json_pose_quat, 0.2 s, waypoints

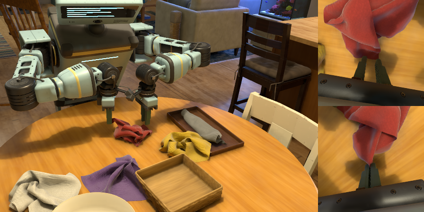R 405 -54 55, 1 0 -100, 91 -42 1, 2. L 448 92 42, 1 0 -100, -100 1 -1, 22. Base. Camera 1450 -469 717, -75 47 -47, 51 86 5
{"right": {"position": [0.405, -0.054, 0.055], "rotation": [0.004, 0.844, 0.536, 0.005], "gripper": 0.002}, "left": {"position": [0.448, 0.092, 0.042], "rotation": [0.001, -0.705, 0.709, -0.003], "gripper": 0.022}, "base": [0.000, 0.000, 0.000]}

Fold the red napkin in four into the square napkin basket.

{"right": {"position": [0.404, -0.054, 0.055], "rotation": [0.004, 0.844, 0.536, 0.004], "gripper": 0.004}, "left": {"position": [0.446, 0.088, 0.023], "rotation": [0.001, -0.705, 0.709, -0.004]}}
